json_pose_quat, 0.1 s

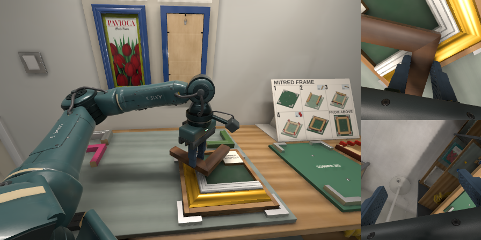R 323 -356 337, 0 0 -100, 0 100 0, 110. L 403 226 88, 1 1 -100, -100 6 -1, 31. Base. Head 37 24. Camera 103 56 366, 73 56 -40, 61 -79 0
{"right": {"position": [0.323, -0.356, 0.337], "rotation": [0.000, 0.001, -1.000, 0.000], "gripper": 0.110}, "left": {"position": [0.403, 0.226, 0.088], "rotation": [0.007, -0.687, 0.726, -0.001], "gripper": 0.031}, "base": [0.000, 0.000, 0.000], "head": [0.654, 0.416]}

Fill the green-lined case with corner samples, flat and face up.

{"right": {"position": [0.323, -0.355, 0.337]}, "left": {"position": [0.415, 0.212, 0.088], "rotation": [0.011, -0.552, 0.834, -0.003], "gripper": 0.020}, "head": [0.653, 0.416]}
